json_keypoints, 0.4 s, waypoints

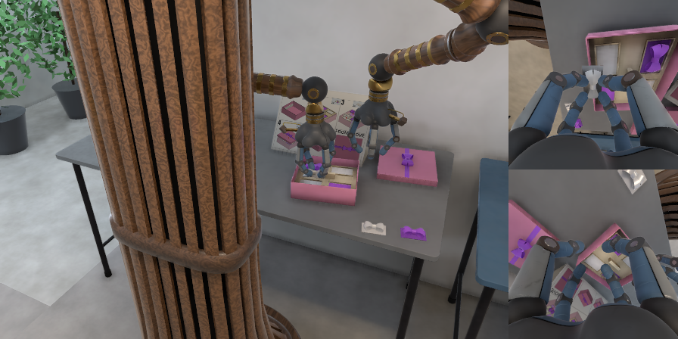R 501 -339 189, 0 0 -100, -18 98 0, 53, tips 0 -37 179, 36 0 179, 0 36 179, -36 0 178. L 401 -180 127, -1 -8 -100, 63 77 -7, 34, tips 0 26 178, 25 0 178, 1 -27 179, -26 1 179. Base. Camera -765 -524 858, 77 38 -52, 43 -90 -3
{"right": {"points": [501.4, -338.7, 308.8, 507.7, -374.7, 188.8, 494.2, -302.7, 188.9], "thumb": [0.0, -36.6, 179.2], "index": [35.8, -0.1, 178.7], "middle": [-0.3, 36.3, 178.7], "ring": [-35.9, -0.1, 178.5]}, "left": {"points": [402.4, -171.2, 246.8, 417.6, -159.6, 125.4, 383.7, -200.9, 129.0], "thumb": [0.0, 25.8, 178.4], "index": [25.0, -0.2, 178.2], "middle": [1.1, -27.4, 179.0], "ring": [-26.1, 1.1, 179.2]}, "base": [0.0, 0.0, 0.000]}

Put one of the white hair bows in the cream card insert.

{"right": {"points": [501.0, -338.9, 309.0, 507.3, -374.9, 188.9, 493.8, -302.9, 189.0], "thumb": [0.0, -36.5, 179.3], "index": [36.0, -0.1, 178.6], "middle": [-0.4, 36.1, 178.8], "ring": [-36.1, 0.0, 178.4]}, "left": {"points": [437.4, -138.7, 229.8, 447.0, -129.1, 108.1, 419.3, -169.4, 112.6], "thumb": [0.0, 25.2, 178.7], "index": [22.9, 0.0, 177.3], "middle": [-0.3, -23.9, 177.5], "ring": [-21.7, -0.1, 177.4]}, "base": [0.0, 0.2, 0.000]}
